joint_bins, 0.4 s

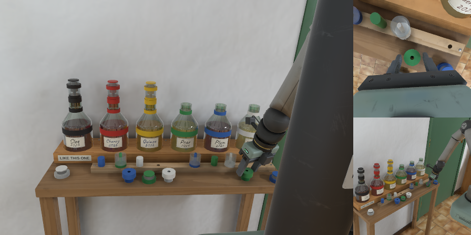R joints 33 40 20 126 24 0 -64, 496 -83 776, 32 11 -94, 35 -94 0, 54. Torso joints 497. Base. Camera -205 273 1228, 92 -14 -35, -13 -99 6

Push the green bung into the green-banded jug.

128 129 128 128 128 127 128 125 128 128 128 128
